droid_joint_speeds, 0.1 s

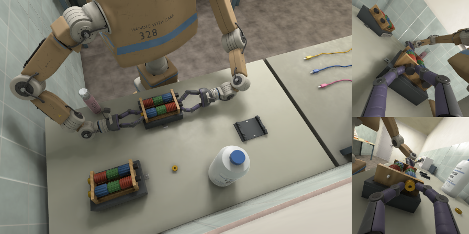R joints 2 69 -53 95 -1 58 103, 273 -242 74, 26 96 0, 90 -25 36, 21, tips 0 -20 147, 0 18 147. L joints 43 9 -54 47 -71 42 133, 324 -52 73, -26 -96 0, -66 18 73, 17, tips 0 16 146, 0 -17 147. Torso joints 539. Base. Camera 704 -331 882, -37 24 -90, 55 84 0

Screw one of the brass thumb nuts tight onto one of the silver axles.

[-0.21, -0.08, 0.34, -0.03, -0.30, 0.02, 1.89, 0.97, 0.000, 0.060, -0.021, 0.000, -0.076, -0.030, 0.00, 0.00, -0.02, -0.02, 0.01, 0.01, -0.01, 0.98, 0.000, 0.000, 0.000, 0.000, 0.000, 0.000, 0.003, 0.000, 0.000, 0.00]
